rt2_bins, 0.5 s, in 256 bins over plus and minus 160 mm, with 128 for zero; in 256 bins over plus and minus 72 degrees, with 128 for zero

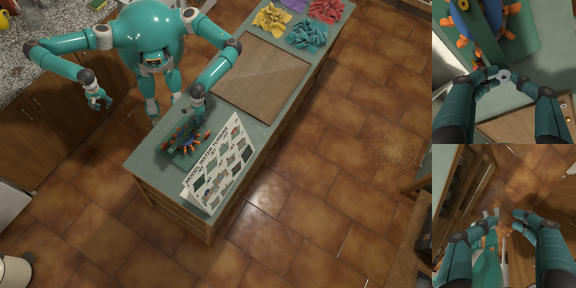R 387 -312 175, 1 0 -100, -18 -98 0, 28, tips 0 -23 145, 12 22 147, -12 22 147. L 548 135 125, 0 0 -100, -99 -14 0, 16, tips 0 19 145, 12 -16 146, -12 -13 145. Base. Camera 1327 -32 1520, -40 14 -91, 28 96 2

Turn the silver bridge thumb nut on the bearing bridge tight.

0 128 128 128 128 128 128 197 128 128 128 128 128 128 128 128 128 128 128 128 128 128 137 208 128 153 139 128 108 136 128 111 135 128 128 128
